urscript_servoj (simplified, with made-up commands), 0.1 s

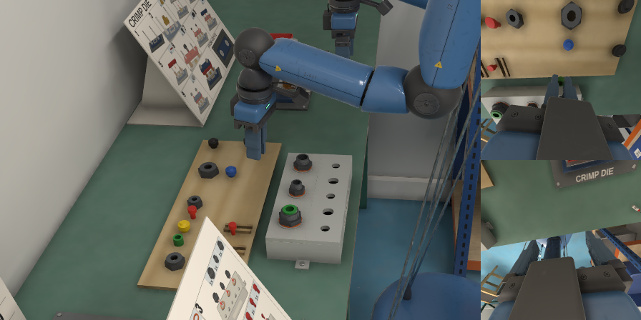R joints -14 -16 130 0 -114 14, 316 -159 130, 0 0 -100, 0 -100 0, 94. L joints -10 3 102 0 -101 -2, 464 146 80, 6 -2 -100, -21 -98 0, 13. Torso joints 810. Base. Camera 181 1307 857, 22 -80 -55, -97 -21 -8
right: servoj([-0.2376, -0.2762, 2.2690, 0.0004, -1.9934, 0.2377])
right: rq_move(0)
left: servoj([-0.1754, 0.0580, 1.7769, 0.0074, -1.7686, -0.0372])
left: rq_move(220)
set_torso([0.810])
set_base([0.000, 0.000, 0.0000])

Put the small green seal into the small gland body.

right: servoj([-0.2379, -0.2770, 2.2703, -0.0001, -1.9933, 0.2379])
left: servoj([-0.0758, -0.1188, 2.0078, 0.0185, -1.7521, -0.1341])
left: rq_move(255)
set_base([0.000, 0.000, -0.0001])
